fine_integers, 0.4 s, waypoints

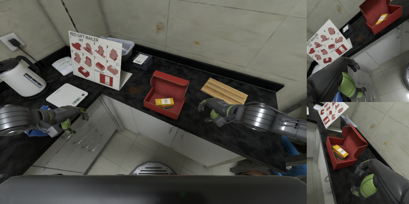R 360 -242 927, 8 12 -99, 97 24 10, 36, tips 15 21 124, 24 72 125, 6 73 125, -10 40 66, -21 39 59. L 304 333 930, -7 4 -100, -94 33 8, 57, tips 15 -11 124, 24 -83 125, 6 -83 125, -10 -40 66, -21 -39 60. Base. Head 0 55. Camera 90 -1 1413, 57 0 -82, 0 -100 0
35986,-24214,92747,-19201,-24593,-2224,3632,1469,2114,12432,2375,7222,12524,611,7270,12489,-990,3992,6639,-2149,3914,5933,30391,33254,93041,17927,-25304,-1137,5712,1505,-1050,12432,2352,-8258,12546,643,-8267,12496,-1016,-4020,6620,-2102,-3900,5960,0,0,0,23,9603

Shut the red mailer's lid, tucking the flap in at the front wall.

36110,-23941,92760,-19196,-24597,-2196,3659,1449,2137,12439,2366,7268,12535,613,7277,12486,-978,3989,6595,-2067,3921,5947,30518,33495,92903,17912,-25289,-1119,5753,1506,-1007,12432,2349,-8274,12547,640,-8283,12499,-1021,-4032,6622,-2073,-3888,5959,3991,10521,-2300,30,9600
